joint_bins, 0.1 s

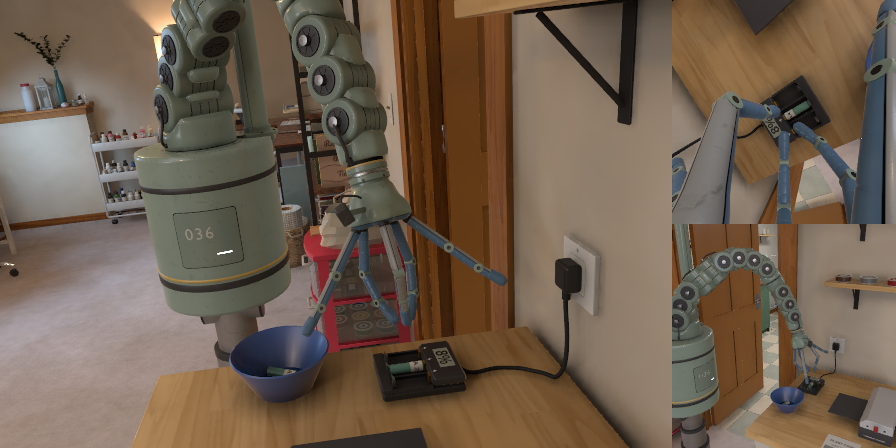R joints -35 17 -3 24 -8 5 -133, 498 323 106, 30 12 -95, -95 0 -30, 26, tips 0 -19 191, 137 -44 167, 11 16 191, -11 16 192, -137 -44 167. Torso joints 326. Camera 1218 210 488, -95 4 -31, 8 99 -11

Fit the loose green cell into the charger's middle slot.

130 126 125 134 129 118 131 37 128 128 128 128 128 128 128 128 128 128 128 128 128 128 128 128
